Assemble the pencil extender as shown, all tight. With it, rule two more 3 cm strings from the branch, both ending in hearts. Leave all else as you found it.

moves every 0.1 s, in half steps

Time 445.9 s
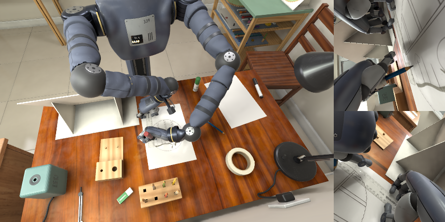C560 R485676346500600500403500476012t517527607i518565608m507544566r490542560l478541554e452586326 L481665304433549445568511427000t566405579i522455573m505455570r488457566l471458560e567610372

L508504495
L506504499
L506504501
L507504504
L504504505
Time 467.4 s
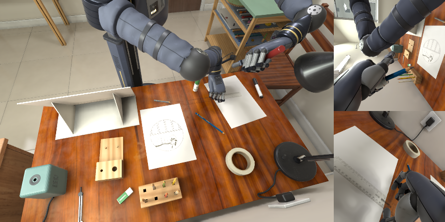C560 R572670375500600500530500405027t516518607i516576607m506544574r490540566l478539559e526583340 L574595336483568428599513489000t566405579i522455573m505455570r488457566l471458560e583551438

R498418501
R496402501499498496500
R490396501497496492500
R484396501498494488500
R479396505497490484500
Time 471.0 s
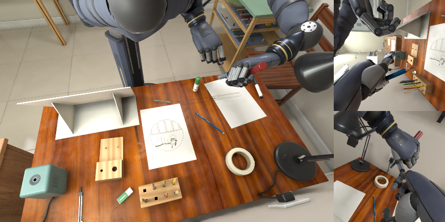C560 R549600364534594493533481408027t516518607i516576607m506544574r490540566l478539559e492533323 L557595321473568432596513475000t566405579i522455573m505455570r488457566l471458560e581551421

B500500496
hold
B500500498
B500500496
B500500494
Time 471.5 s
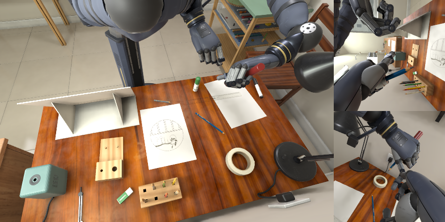C560 R548600363534594493532481407027t516518607i516576607m506544574r490540566l478539559e491533323 L555595320472568432596513473000t566405579i522455573m505455570r488457566l471458560e581551420

B500500491
B500500489
B500500487
B500500485
B500500484
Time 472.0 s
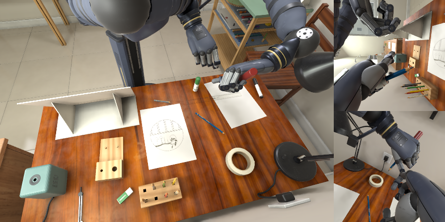C560 R544600359533594491528481406027t516518607i516576607m506544574r490540566l478539559e486533322 L549595316469568433594513469000t566405579i522455573m505455570r488457566l471458560e580551415

B500500484
B500500484
B500500484
B500500484
B500500486
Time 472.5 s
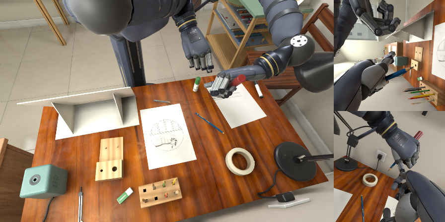C560 R539600355533594489522481404027t516518607i516576607m506544574r490540566l478539559e478533321 L542595311465568435592513463000t566405579i522455573m505455570r488457566l471458560e578551408

B500500487
B500500489
B500500491
B500500494
B500500496
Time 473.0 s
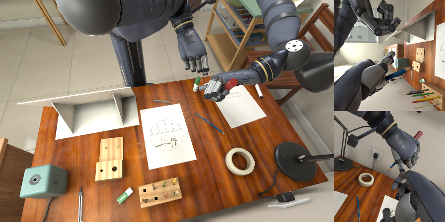C560 R536600352532594488518481404027t516518607i516576607m506544574r490540566l478539559e474533321 L537595309462568437591513460000t566405579i522455573m505455570r488457566l471458560e577551404

hold
B500500498
B500500496
B500500493
B500500491
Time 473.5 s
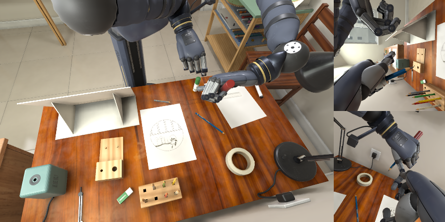C560 R534600351532594487517481403027t516518607i516576607m506544574r490540566l478539559e472533321 L535595308461568437590513458000t566405579i522455573m505455570r488457566l471458560e576551402

B500500489
B500500487
B500500485
B500500484
B500500484
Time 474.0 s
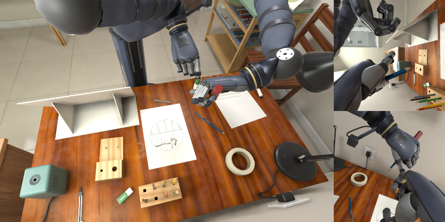C560 R530600348531594486512481402027t516518607i516576607m506544574r490540566l478539559e466533321 L528595304458568440588513453000t566405579i522455573m505455570r488457566l471458560e574551397

B500500484
B500500484
B500500484
B500500486
B500500488
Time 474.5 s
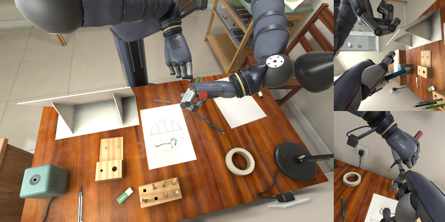C560 R524600344530594484506481402027t516518607i516576607m506544574r490540566l478539559e458533321 L520595301455568442585513448000t566405579i522455573m505455570r488457566l471458560e572551390

B500500490
B500500491
B500500494
B500500497
hold
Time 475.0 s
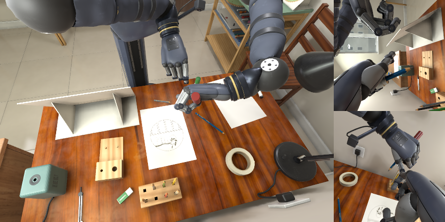C560 R522600343530594483503481402027t516518607i516576607m506544574r490540566l478539559e455533322 L516595300453568443583513446000t566405579i522455573m505455570r488457566l471458560e570551388

B500500498
B500500495
B500500492
B500500490
B500500488
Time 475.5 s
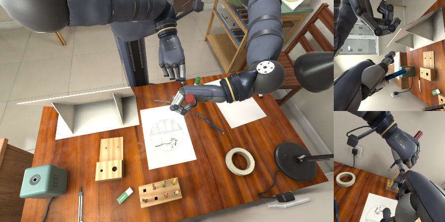C560 R519600342530594482501481402027t516518607i516576607m506544574r490540566l478539559e453533322 L513595299452568444582513444000t566405579i522455573m505455570r488457566l471458560e569551385

B500500486
B500500485
B500500485
B500500484
B500500483
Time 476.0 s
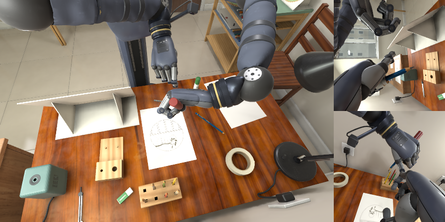C560 R513600339528594481495481402027t516518607i516576607m506544574r490540566l478539559e446533323 L504595297448568447579513439000t566405579i522455573m505455570r488457566l471458560e566551380

B500500484
B500500485
B500500486
B500500488
B500500490
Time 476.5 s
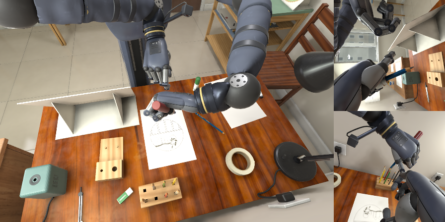C560 R508600337527594479490481402027t516518607i516576607m506544574r490540566l478539559e439533325 L496595295446568450575513435000t566405579i522455573m505455570r488457566l471458560e562551374

B500500492
B500500495
hold
B500500499
B500500497
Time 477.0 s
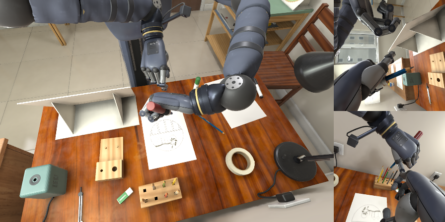C560 R506600336527594479488481402027t516518607i516576607m506544574r490540566l478539559e437533325 L494595294445568451574513434000t566405579i522455573m505455570r488457566l471458560e561551373

B500500495
B500500492
B500500490
B500500488
B500500486
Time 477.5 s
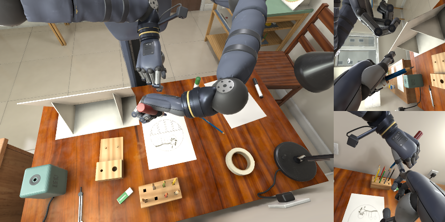C560 R503600335526594478485481403027t516518607i516576607m506544574r490540566l478539559e434533326 L489595294443568453572513432000t566405579i522455573m505455570r488457566l471458560e559551370

B500500484
B500500484
B500500484
B500500484
B500500484
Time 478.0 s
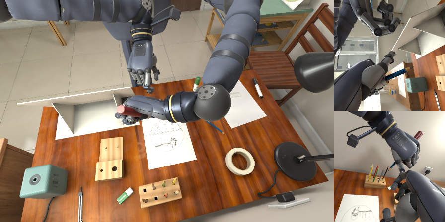C560 R496600333525594476479481404027t516518607i516576607m506544574r490540566l478539559e427533329 L480595293440568457567513427000t566405579i522455573m505455570r488457566l471458560e554551365

B500500485
B500500486
B500500488
B500500490
B500500493
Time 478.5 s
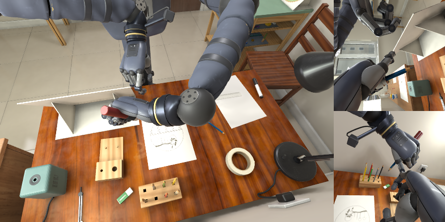C560 R491600332524594475474481405027t516518607i516576607m506544574r490540566l478539559e421533331 L473595292438568460564513424000t566405579i522455573m505455570r488457566l471458560e551551360

B500500495
hold
B500500498
B500500497
B500500495
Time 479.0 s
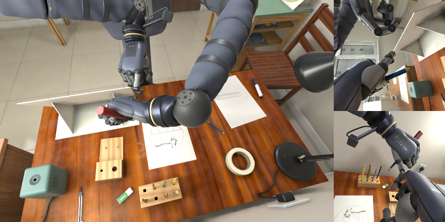C560 R490600332523594475473481406027t516518607i516576607m506544574r490540566l478539559e420533332 L471595292438568460563513423000t566405579i522455573m505455570r488457566l471458560e549551359

B500500492
B500500489
B500500487
B500500486
B500500485
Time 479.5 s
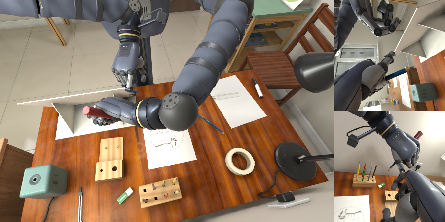C560 R484600331522594474469481407027t516518607i516576607m506544574r490540566l478539559e415533334 L464595292436568463559513421000t566405579i522455573m505455570r488457566l471458560e546551356

B500500484
B500500484
B500500484
B500500484
B500500485
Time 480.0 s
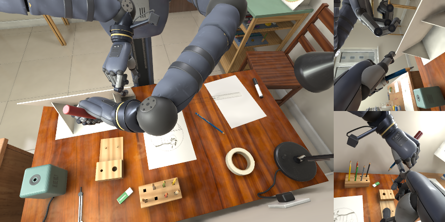C560 R478600330520594472463481409027t516518607i516576607m506544574r490540566l478539559e409533337 L455595293434568467554513417000t566405579i522455573m505455570r488457566l471458560e541551351

B500500487
B500500489
B500500491
B500500493
B500500495
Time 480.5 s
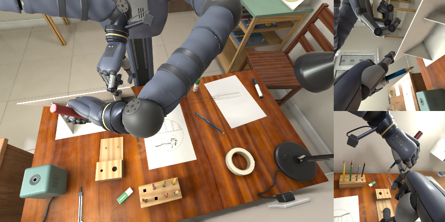C560 R474600330519594472460481410027t516518607i516576607m506544574r490540566l478539559e405533340 L450595294433568470551513415000t566405579i522455573m505455570r488457566l471458560e537551349

hold
B500500497
B500500494
B500500489
B500500487
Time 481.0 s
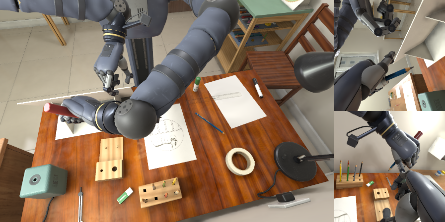C560 R471600330519594471457481411027t516518607i516576607m506544574r490540566l478539559e402533341 L446595294432568472549513414000t566405579i522455573m505455570r488457566l471458560e535551347

B500500487
B500500490
B500500494
hold
hold
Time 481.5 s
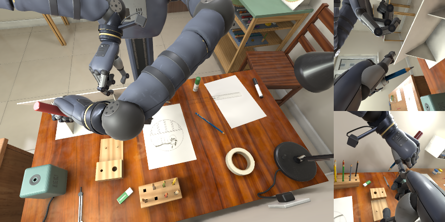C560 R468600330518594471455481413027t516518607i516576607m506544574r490540566l478539559e399533343 L442595295431568473547513413000t566405579i522455573m505455570r488457566l471458560e532551345

hold
hold
L500504500506498502500
L500508500511496505500
L498516501521494508500
L498522501532492513500
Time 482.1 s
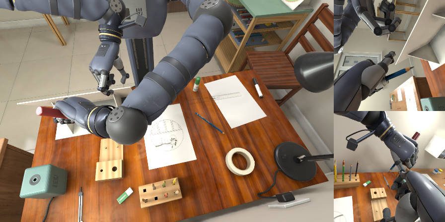C560 R468600330518594471455481413027t516518607i516576607m506544574r490540566l478539559e399533343 L442597295430568478549522415000t566405579i522455573m505455570r488457566l471458560e532555345

L496530501541488517500
L496536501547486519500
L498538501549486519500
L497538503551486520500
L496538501551486520500
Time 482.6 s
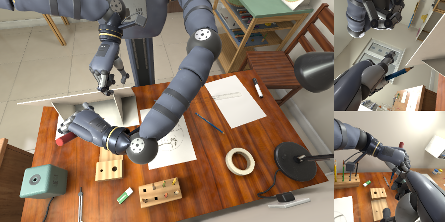C560 R468600330518594471455481413027t516518607i516576607m506544574r490540566l478539559e400533343 L441606296420560497550564442000t566405579i522455573m505455570r488457566l471458560e531573344

L496536501550486522500
L496536499551486520500
L499534496551486520500
L500532494549484519500
L498532493549484519500
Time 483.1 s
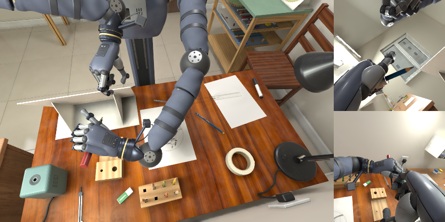C560 R468600330518594471455481413027t516518607i516576607m506544574r490540566l478539559e400533343 L440615296409541510540591487000t566405579i522455573m505455570r488457566l471458560e528591348

L498530491551486520500
L499528489551486520500
L502528486549484519500e502538517
L504526485549484519500
L502524484551484520500
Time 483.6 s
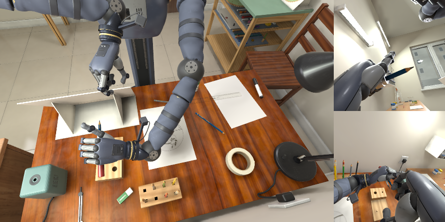C560 R468600330518594471455481413027t516518607i516576607m506544574r490540566l478539559e399533343 L440622292402517511520591537000t566405579i522455573m505455570r488457566l471458560e527603353

L501522482551486520500
L501520480551486520500
L501518480549484519500
L504518478549484519500
L504516476551486520500
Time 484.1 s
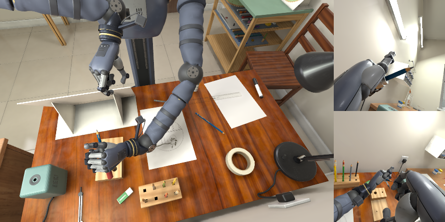C560 R468600330518594471455481413027t516518607i516576607m506544574r490540566l478539559e399533343 L440627286400495500497564577000t566405579i522455573m505455570r488457566l471458560e529613359

L502516476551486520500
L502516476551484518500
L502516476551484518500e511524520
L502514478549486519500
L501514480545486518500
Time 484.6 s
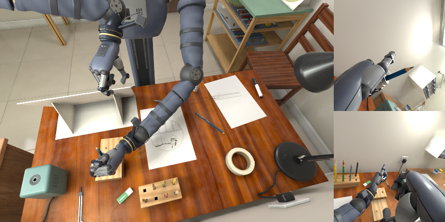C560 R468600330518594471455481413027t516518607i516576607m506544574r490540566l478539559e399533343 L441630279404480480477518596000t566405579i522455573m505455570r488457566l471458560e532620364

L502516484539488515500
L501520488528492510500
L500526492517494507500
L500528494510496503500
L501524498
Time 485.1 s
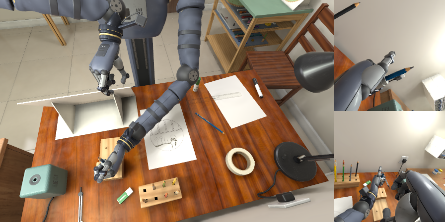C560 R468600330518594471455481413027t516518607i516576607m506544574r490540566l478539559e399533343 L442637275408478469470492595000t566405579i522455573m505455570r488457566l471458560e529624368

L500512500
hold
L500500500
hold
hold
L501502504
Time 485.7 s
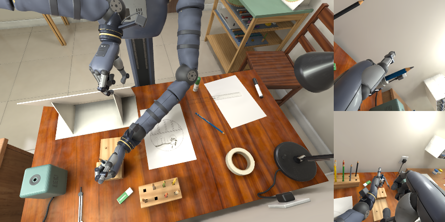C560 R468600330518594471455481413027t516518607i516576607m506544574r490540566l478539559e399533343 L442638275408478468469492595000t566405579i522455573m505455570r488457566l471458560e528624368

L500504508
L500506506
L499506502
hold
hold
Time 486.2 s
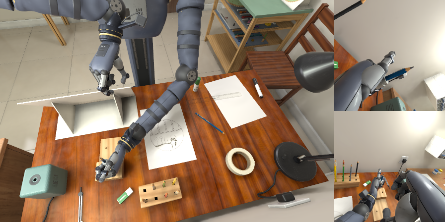C560 R468600330518594471455481413027t516518607i516576607m506544574r490540566l478539559e399533343 L441640276408478468469492595000t566405579i522455573m505455570r488457566l471458560e528625369

L500500500
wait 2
L500500500
L500502500
L500504500
L500506500
L500508500
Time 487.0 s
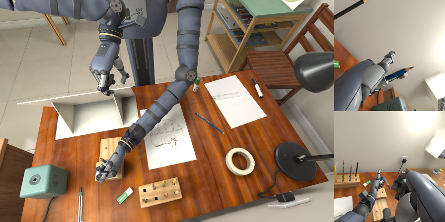C560 R468600330518594471455481413027t516518607i516576607m506544574r490540566l478539559e399533343 L442641276408478468469492595000t566405579i522455573m505455570r488457566l471458560e527625369

L500510500
L500510500
L499510502
L500510500
L500512500
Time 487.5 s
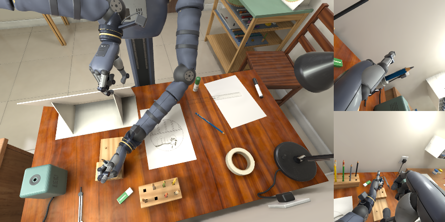C560 R468600330518594471455481413027t516518607i516576607m506544574r490540566l478539559e399533343 L442644276408478468469492595000t566405579i522455573m505455570r488457566l471458560e526624368

L500510500
L500512500
L500510500
L500508500e494492492
L499508502e494490490
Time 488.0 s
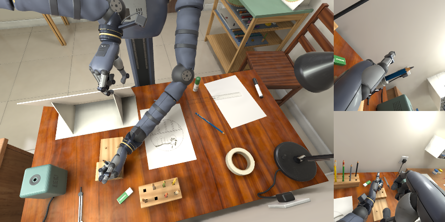C560 R468600330518594471455481413027t516518607i516576607m506544574r490540566l478539559e399533343 L442647276408478468469492595000t566405579i522455573m505455570r488457566l471458560e524624368

L500508500e493492494
Le497498497
hold
hold
L500502500
Ll500500499
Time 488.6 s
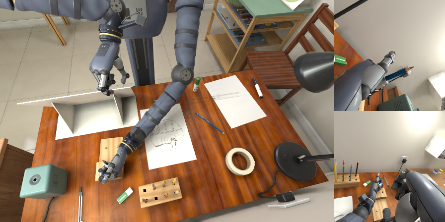C560 R468600330518594471455481413027t516518607i516576607m506544574r490540566l478539559e400533343 L441647276408478468469492595000t566405579i522455573m505455570r488457565l471458560e523623367

Li500497506m500498507r501501506l500499505
Li501485520m500483530r500485529l499490520
Li501468530m500470537r499468538l497476529
Li501474523m500464530r499471528
Li500484510
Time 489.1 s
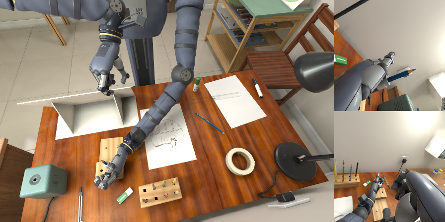C560 R468600330518594471455481413027t516518607i516576607m506544574r490540566l478539559e400533343 L442648276408478468469492595000t564405580i523427603m505423609r487429604l469436589e523623367

Li500491503m500488504r499490503l499493503
hold
L500500500
L508500502l500499500
L516498502
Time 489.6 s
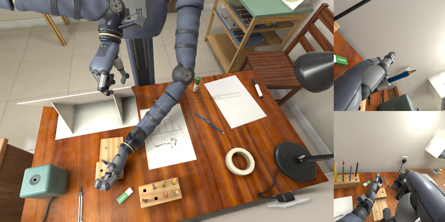C560 R468600330518594471455481413027t516518607i516576607m506544574r490540566l478539559e399533343 L443648276408478468469492595000t564404580i523420605m505416611r486422606l468432591e524623367

L527498501
L535496501
L538494504
L542492507
L553484512
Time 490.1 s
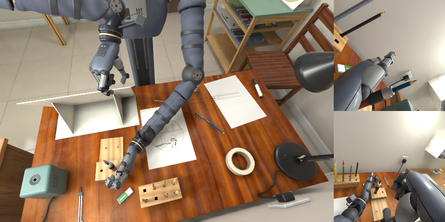C560 R468600330518594471455481413027t516518607i516576607m506544574r490540566l478539559e399533343 L453646277408478468469492595000t564404580i523420605m505416611r486422606l468432591e534624369

L560474516501500496500
L557458518503500488500e586498526
L548444515505500483500e578500532
L534446511505500483500e553508533
L524452511504502485500e540500521
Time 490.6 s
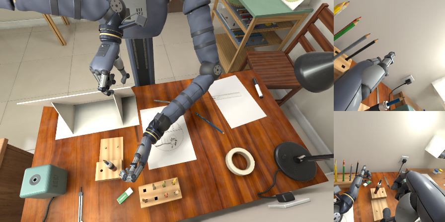C560 R468600330518594471455481413027t516518607i516576607m506544574r490540566l478539559e399533343 L466635281406491467468492594000t564404580i523420605m505416611r486422606l468432591e554625376

L517458507504502486500e543472495
L514468504501500490500
L510484503502500492500
L503494503
hold
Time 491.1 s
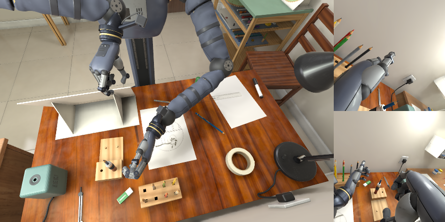C560 R468600330518594471455481413027t516518607i516576607m506544574r490540566l478539559e400533343 L468629282405499468468492594000t564404580i523420605m505416611r486422606l468432591e563618374

hold
hold
hold
hold
hold
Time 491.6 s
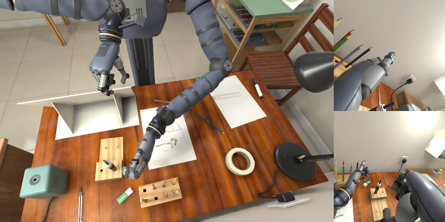C560 R468600330518594471455481413027t516518607i516576607m506544574r490540566l478539559e400533343 L468629282405499468468492594000t564404580i523420605m505416611r486422606l468432591e563618374

L500500500
hold
